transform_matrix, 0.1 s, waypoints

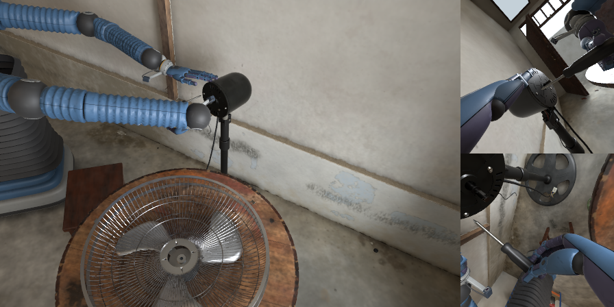R 854 -515 837, -39 92 -7, 1 -7 -100, 22, tips 16 24 145, 23 60 142, 6 61 142, -10 45 133. L 971 -399 791, 39 -49 -78, -65 45 -61, 39, tips 62 -120 84, 27 -167 103, 5 -180 107, -19 -166 108. Camera 765 -1476 1616, 23 65 -73, 96 -29 5
right matrix: 0.921 0.006 -0.389 0.854 0.388 -0.071 0.919 -0.515 -0.022 -0.997 -0.068 0.837; gripper: 0.022; thumb: 0.016 0.024 0.145; index: 0.023 0.060 0.142; middle: 0.006 0.061 0.142; ring: -0.010 0.045 0.133
left matrix: -0.648 -0.654 0.391 0.971 -0.748 0.446 -0.492 -0.399 0.147 -0.611 -0.778 0.791; gripper: 0.039; thumb: 0.062 -0.120 0.084; index: 0.027 -0.167 0.103; middle: 0.005 -0.180 0.107; ring: -0.019 -0.166 0.108

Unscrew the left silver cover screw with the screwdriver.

right matrix: 0.922 0.004 -0.388 0.862 0.387 -0.079 0.919 -0.509 -0.027 -0.997 -0.074 0.837; gripper: 0.007; thumb: 0.019 0.054 0.143; index: 0.021 0.044 0.135; middle: 0.006 0.051 0.138
left matrix: -0.644 -0.671 0.368 0.974 -0.759 0.503 -0.413 -0.396 0.093 -0.545 -0.833 0.768; gripper: 0.024; thumb: 0.062 -0.121 0.084; index: 0.026 -0.144 0.127; middle: 0.003 -0.149 0.138; ring: -0.018 -0.154 0.121
